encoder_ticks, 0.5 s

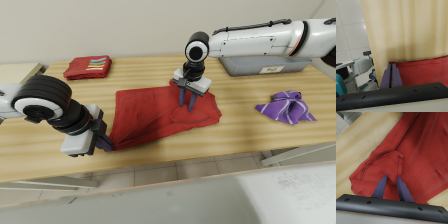R joints 101 32 -107 100 97 -78 -69, 457 -130 19, 0 0 -100, 71 70 0, 36. L joints 96 54 -100 137 89 -84 -8, 305 187 21, 0 0 -100, 100 0 0, 5. Torso joints 271. Base. Head -7 54. Camera 142 -9 430, 58 -7 -81, -12 -99 0
3192,2412,833,3186,3151,1163,1266,36,3139,2665,912,3607,3057,1095,1961,5,271,0,0,2048,1970,2667

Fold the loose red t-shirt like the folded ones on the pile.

3189,2414,831,3187,3147,1166,1266,31,3139,2665,912,3607,3057,1095,1961,6,271,0,0,2048,1971,2666
